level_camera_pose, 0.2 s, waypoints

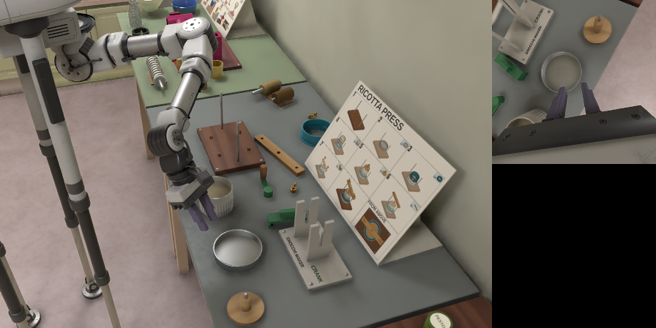R -87 873 857, 39 89 -24, -52 0 -85, 28. Base. Camera 989, 0 63 78, 100 0 0
R478718464539589476448500415028 B500500500

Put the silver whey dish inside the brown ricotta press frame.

R485732453544587478457500410029
